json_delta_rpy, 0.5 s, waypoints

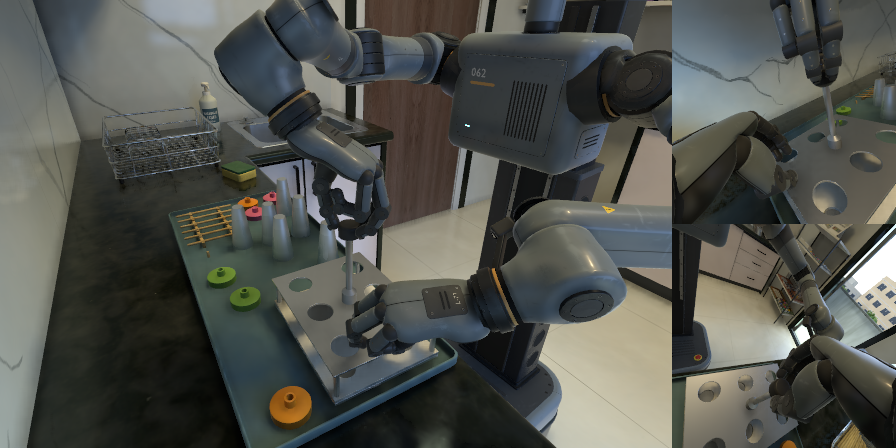R 591 107 191, 1 -1 -100, -61 79 -1, 24, tips 16 25 123, 25 67 124, 6 66 125, -13 40 67. L 614 198 81, 12 -49 -86, -87 36 -33, 23, tips 17 -27 123, 25 -66 125, 6 -67 124, -13 -40 67. Base. Camera 851 463 428, -49 -73 -48, -82 57 -2

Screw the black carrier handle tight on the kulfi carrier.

{"right": {"position": {"x": 0.9, "y": 0.8, "z": -0.4}, "rotation": {"roll": 0.1, "pitch": 0.3, "yaw": -22.8}, "grip": 0.07, "thumb": {"thumb_x": 1.7, "thumb_y": 16.3, "thumb_z": -3.9}, "index": {"index_x": -0.6, "index_y": -7.7, "index_z": -1.4}, "middle": {"middle_x": 0.0, "middle_y": -8.1, "middle_z": -2.3}, "ring": {"ring_x": 0.0, "ring_y": 0.0, "ring_z": -3.0}}, "left": {"position": {"x": -0.5, "y": 0.4, "z": -5.0}, "rotation": {"roll": 0.0, "pitch": 0.2, "yaw": 0.0}, "grip": 0.28, "thumb": {"thumb_x": -1.7, "thumb_y": 4.5, "thumb_z": 1.0}, "index": {"index_x": -0.1, "index_y": -0.2, "index_z": 0.0}, "middle": {"middle_x": 0.0, "middle_y": -0.1, "middle_z": 0.0}, "ring": {"ring_x": 0.1, "ring_y": -0.4, "ring_z": 0.1}}}
